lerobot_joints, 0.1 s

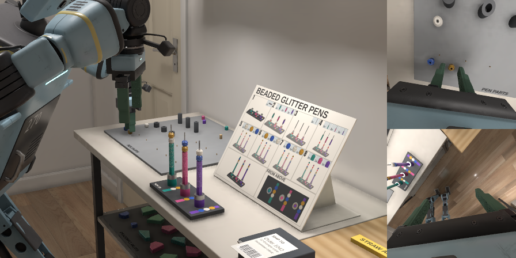R joints 142 57 -86 110 -67 109 -123, 424 -288 1134, 0 0 -100, 0 -100 0, 110. L joints 114 117 -107 126 79 -73 45, 230 540 835, 1 0 -100, 58 -81 0, 31. Torso joints 408. Base. Camera 688 -1443 1454, -11 95 -30, 99 11 0
{"right_j1.pos": 142.4, "right_j2.pos": 57.3, "right_j3.pos": -85.6, "right_j4.pos": 110.4, "right_j5.pos": -66.9, "right_j6.pos": 108.8, "right_j7.pos": -122.5, "right_grip.pos": 100, "left_j1.pos": 114.0, "left_j2.pos": 117.5, "left_j3.pos": -107.3, "left_j4.pos": 125.9, "left_j5.pos": 78.9, "left_j6.pos": -73.2, "left_j7.pos": 45.4, "left_grip.pos": 28, "t1.pos": 407.6, "forward.pos": 0.0, "left.pos": 0.0, "turn_left.pos": 0.0}

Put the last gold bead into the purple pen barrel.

{"right_j1.pos": 142.4, "right_j2.pos": 57.3, "right_j3.pos": -85.6, "right_j4.pos": 110.4, "right_j5.pos": -66.9, "right_j6.pos": 108.7, "right_j7.pos": -122.5, "right_grip.pos": 100, "left_j1.pos": 113.4, "left_j2.pos": 116.8, "left_j3.pos": -108.8, "left_j4.pos": 125.4, "left_j5.pos": 78.0, "left_j6.pos": -71.4, "left_j7.pos": 45.8, "left_grip.pos": 28, "t1.pos": 407.6, "forward.pos": 0.0, "left.pos": 0.0, "turn_left.pos": 0.0}
